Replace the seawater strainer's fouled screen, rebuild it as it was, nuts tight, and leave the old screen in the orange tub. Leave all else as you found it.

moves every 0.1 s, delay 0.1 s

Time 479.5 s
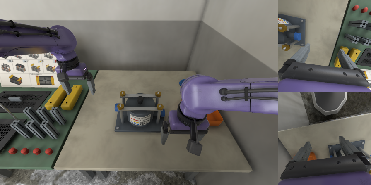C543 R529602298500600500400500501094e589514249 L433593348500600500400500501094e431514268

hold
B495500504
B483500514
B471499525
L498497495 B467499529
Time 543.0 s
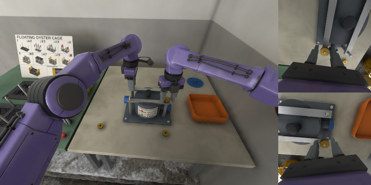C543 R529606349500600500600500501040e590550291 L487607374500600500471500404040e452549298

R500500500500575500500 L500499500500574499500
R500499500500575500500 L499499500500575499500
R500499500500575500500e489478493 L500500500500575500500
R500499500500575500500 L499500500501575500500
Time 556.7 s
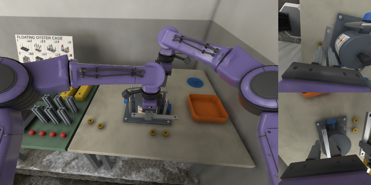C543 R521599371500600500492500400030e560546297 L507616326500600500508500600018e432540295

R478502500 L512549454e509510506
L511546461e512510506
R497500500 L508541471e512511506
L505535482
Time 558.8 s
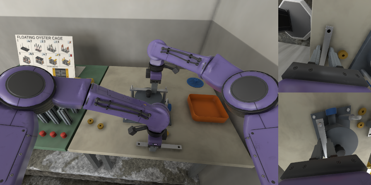C543 R516610372500600500492500400018e558550299 L511640311500600500508500600030e438546299

hold
L500499500
L500494500
R500500500 L500487500500499500520
R500495500 L500473502500495500500
R500489500 L500460506500488500500e493481490
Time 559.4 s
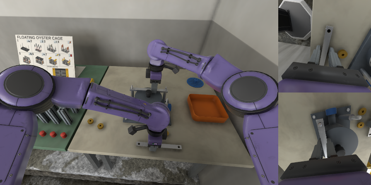C543 R516610372500600500492500400018e558550299 L511637311500600500508500600050e437544298

R500480500 L499448515500478500500
R500472499 L498443526500469500500
R501466499500503500500 L497443538500461500500
R504464499500506500500 L497447547500455500500e508482487
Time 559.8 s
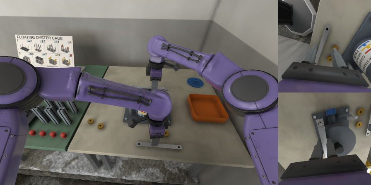C543 R516605371500600500492500400018e557548298 L511622316500600500483500599050e436536293

R516464500500514500500 L497453555500452500500
R530468499500522500500 L497458560500450500500
R547481498500533500500e531484491 L497463563500451500500
R559498496500541500500 L497468565500452500500
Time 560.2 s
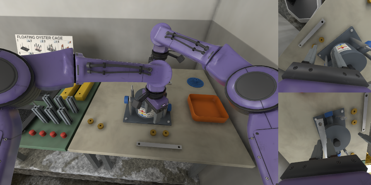C543 R521594371500600500475500403018e560543295 L510606334500600500436500577050e442533290

R563519496500548500500 L497475567500456500500
R559536496500552501500 L497484566501461500500
R550549497499554501500 L497495553501471500500
R541557498500554501500 L497503536501481500500
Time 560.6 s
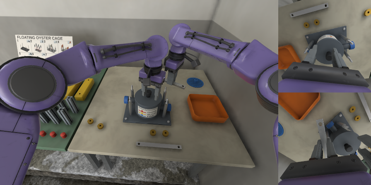C543 R540600370500600500430500429018e572540292 L509599355500600499407500538050e454542293

R531563498500552500500e514510502 L498506519501490500500
R524565498500549500500
R516563498500542500500
R510557498500534500500
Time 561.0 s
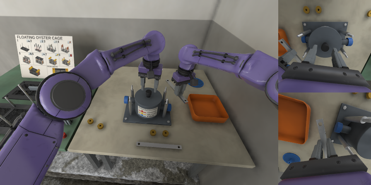C543 R551620370500600500402500479018e576544293 L508600362500600500403500526050e457547295

R505548499500524500500
R502538499500516500500
R500527500
R500518500501504500500
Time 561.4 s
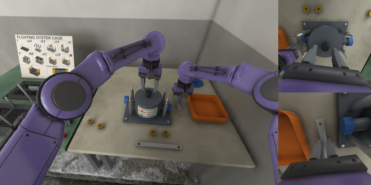C543 R553636370500600499400500506018e574548296 L508600362500600500403500526050e457547295

hold
R500503499
hold
hold
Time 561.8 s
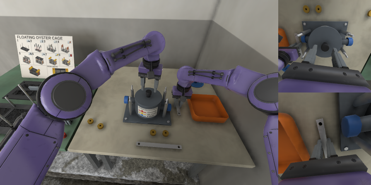C543 R553639370500600500400500508018e574549297 L508600362500600500403500526050e457547295

hold
R500502500500500500512 L499507499
L499514499
L499521499
L499523500
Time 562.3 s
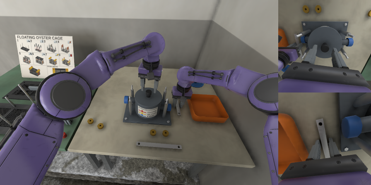C543 R553640370500600500400500508030e574549297 L508602362500600500403500526050e456546295

L500520500
R500499500 L500515500e496505504
R500493500
R500486500 L500504499500500500460
